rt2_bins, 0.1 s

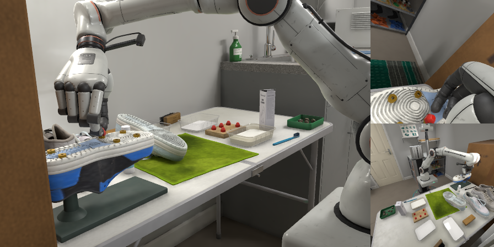R 554 329 857, -2 2 -100, -70 72 3, 9, tips 24 45 155, 25 89 157, 9 62 105, -14 57 94, -30 56 84. Base. Camera -112 767 1072, 66 -71 -24, -74 -67 -3

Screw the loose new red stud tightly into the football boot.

0 128 128 128 128 128 128 237 128 128 128 128 128 128 128 128 128 128 128 128 128 128 128 128 128 128
